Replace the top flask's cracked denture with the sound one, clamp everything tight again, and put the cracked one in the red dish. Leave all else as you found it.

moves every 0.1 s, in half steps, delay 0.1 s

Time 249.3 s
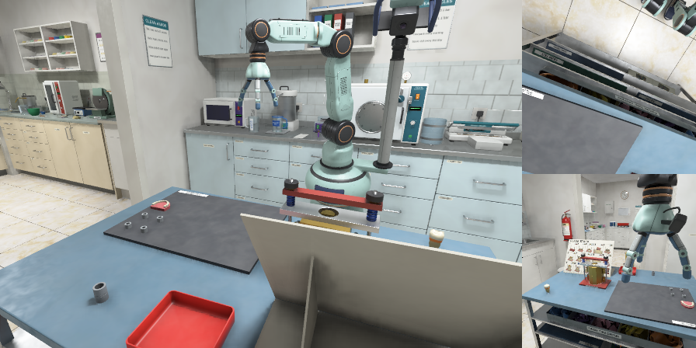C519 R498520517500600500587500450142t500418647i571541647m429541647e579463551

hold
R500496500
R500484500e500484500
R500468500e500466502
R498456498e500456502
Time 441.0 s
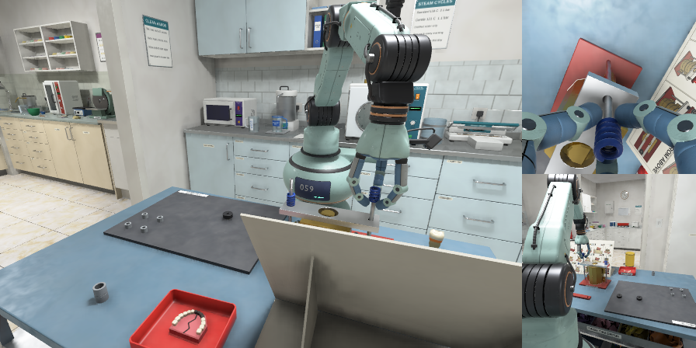C519 R556559369499600501452500412006t500488645i508506644m490504643e559466451

R500514500t500501500i500498500m501502501
Ri501499500m500501501
R500502500500498500500t500501500i500499500m500499500
Rt500499500i500501500m499499499
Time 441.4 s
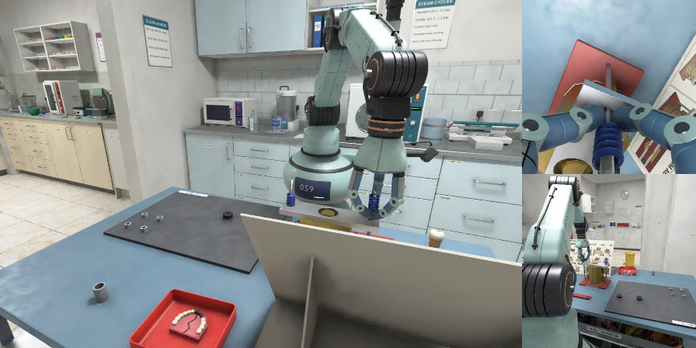C519 R556561369499600501452500412006t500488645i508506644m491505644e559467450

Rt500497500i502502500m497500499
Rt500495500i504503500m495502500
Rt500492501i509505501m492505502
Rt500493501i509504502m492506503
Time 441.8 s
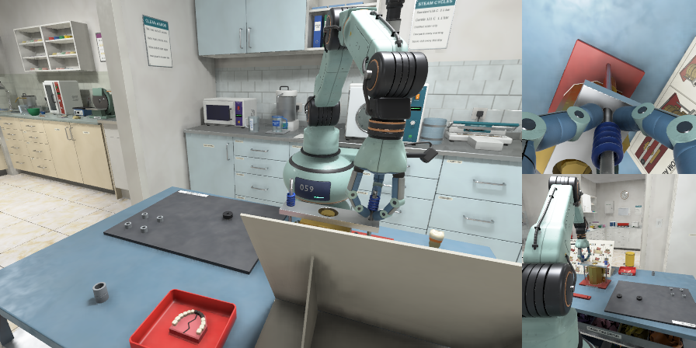C519 R556562369499600501453500412013t500484645i511508644m487506643e559467450

Rt500494501i507503502m494505502
hold
R500494500i503501501m498501501
R500474500m499501501
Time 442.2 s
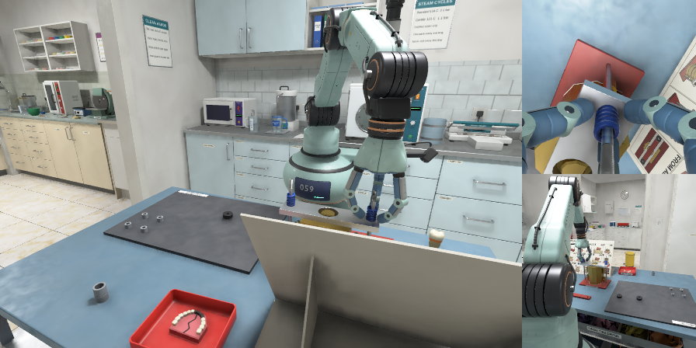C519 R556561369499600501453500412029t500477646i519511646m480511646e559466451

R500454502
R500444502
R500440502t500494500i506503500m495503500
R504448510t500489500i509505500m491505500
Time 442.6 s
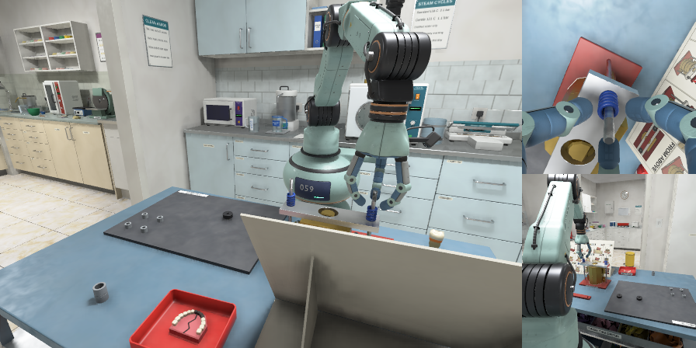C519 R555553370499600500453500412031t500477646i520512646m479512647e559464453

R507460524500498500500
R512488549
R517516571500498500500
R521542579500498498500
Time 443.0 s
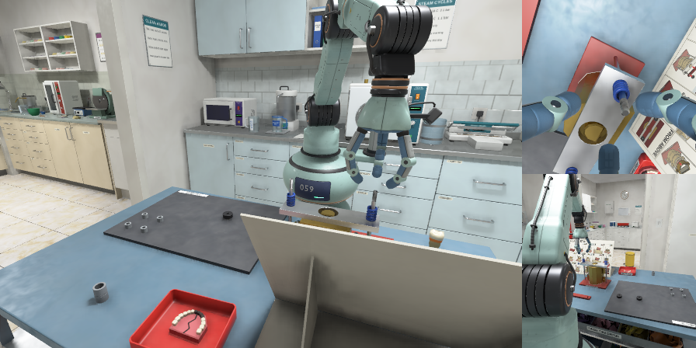C519 R557545375499600500453499411050t500466646i528516647m471516647e559457459

R521562581500496498500
R519576575
R517580567502498500500
R517584563502496500500
